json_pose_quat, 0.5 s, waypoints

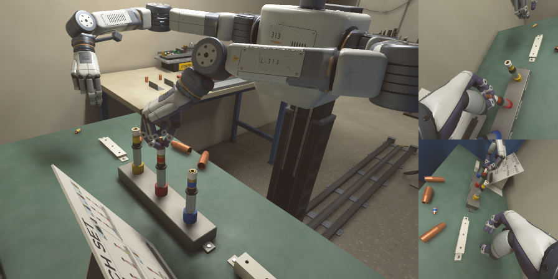R 584 -349 172, -1 0 -100, 34 94 0, 30, tips 15 24 124, 24 69 125, 6 69 125, -10 40 66, -21 39 59. L 576 12 182, -1 0 -100, -80 60 1, 2, tips 19 -38 123, 24 -57 126, 6 -54 124, -10 -40 61, -21 -40 55. Base. Camera 879 488 502, -60 -64 -48, -75 66 7
{"right": {"position": [0.584, -0.349, 0.172], "rotation": [0.003, -0.174, -0.985, 0.001], "gripper": 0.030, "thumb": [0.015, 0.024, 0.124], "index": [0.024, 0.069, 0.125], "middle": [0.006, 0.069, 0.125], "ring": [-0.010, 0.040, 0.066], "little": [-0.021, 0.039, 0.059]}, "left": {"position": [0.576, 0.012, 0.182], "rotation": [0.004, 0.449, -0.894, -0.001], "gripper": 0.002, "thumb": [0.019, -0.038, 0.123], "index": [0.024, -0.057, 0.126], "middle": [0.006, -0.054, 0.124], "ring": [-0.010, -0.040, 0.061], "little": [-0.021, -0.040, 0.055]}, "base": [0.000, 0.000, 0.000]}

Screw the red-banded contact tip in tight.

{"right": {"position": [0.584, -0.350, 0.171], "thumb": [0.014, 0.025, 0.124]}, "left": {"position": [0.577, 0.012, 0.183], "rotation": [0.003, 0.046, -0.999, -0.001], "gripper": 0.000, "thumb": [0.013, -0.044, 0.122], "index": [0.022, -0.051, 0.124], "middle": [0.006, -0.055, 0.125], "ring": [-0.010, -0.041, 0.057], "little": [-0.021, -0.041, 0.052]}}
